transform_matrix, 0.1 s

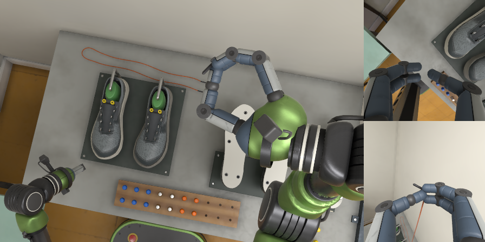R 639 -71 938, 64 76 -7, 73 -58 35, 0, tips 0 -4 128, 12 5 131, -12 4 130. L 416 298 182, 8 10 -99, 67 -74 -2, 10, tips 0 14 129, 12 -13 131, -12 -13 131. Base. Camera 489 -66 1452, 13 4 -99, 19 -98 -1
right matrix: -0.229 0.732 0.642 0.639 0.279 -0.583 0.763 -0.071 0.933 0.353 -0.071 0.938; gripper: 0.000; thumb: 0.000 -0.004 0.128; index: 0.012 0.005 0.131; middle: -0.012 0.004 0.130
left matrix: 0.740 0.668 0.078 0.416 0.662 -0.744 0.095 0.298 0.122 -0.019 -0.992 0.182; gripper: 0.010; thumb: 0.000 0.014 0.129; index: 0.012 -0.013 0.131; middle: -0.012 -0.013 0.131
base: 0.000 0.000 0.000

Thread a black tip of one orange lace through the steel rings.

right matrix: -0.229 0.735 0.638 0.594 0.279 -0.578 0.767 -0.059 0.933 0.353 -0.072 0.932; thumb: 0.000 -0.003 0.128; index: 0.012 0.002 0.129; middle: -0.012 0.002 0.129
left matrix: 0.740 0.668 0.076 0.416 0.662 -0.744 0.095 0.298 0.120 -0.020 -0.993 0.182; gripper: 0.011; thumb: 0.000 0.015 0.129; index: 0.012 -0.014 0.131; middle: -0.012 -0.014 0.131
